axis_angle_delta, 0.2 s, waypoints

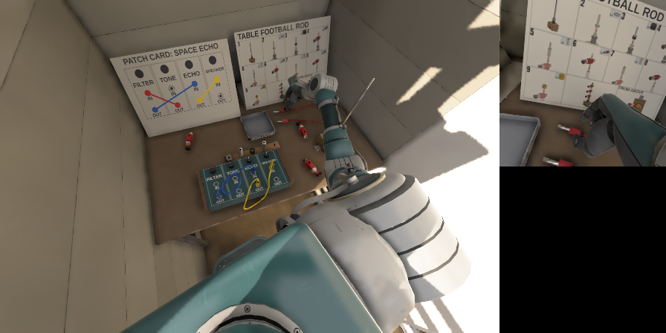R 567 -487 788, 15 33 -93, 89 -46 -2, 14, tips 15 26 124, 15 67 125, 6 43 74, -10 40 66, -22 39 60. Head -30 63. Camera 107 -37 1397, 39 -22 -89, -50 -87 0

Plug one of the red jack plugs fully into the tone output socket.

position: 0.3 0.5 -2.0; gripper: 1.4; thumb: -0.1 0.0 0.0; index: 0.0 0.1 0.0; middle: 0.0 0.0 0.0; ring: 0.0 0.0 -0.1; little: 0.0 0.0 0.0
